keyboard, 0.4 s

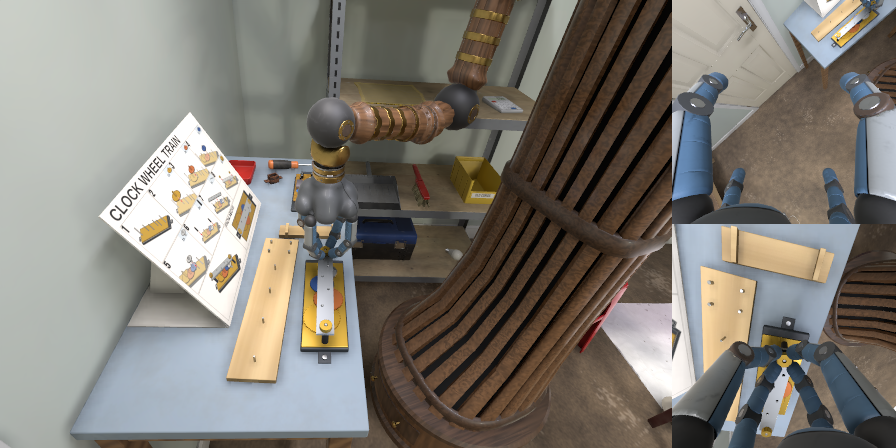R 6 500 556, 1 100 0, 85 -1 -53, 17, tips 0 -18 179, 19 0 179, 0 19 178, -18 0 179. L 316 -7 -9, -51 86 -2, -8 -2 100, 195, tips 0 110 179, 110 0 179, 0 -110 179, -110 0 179. Camera 575, 4 61 79, 100 -6 0

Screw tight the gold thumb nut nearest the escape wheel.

R> e41 x15
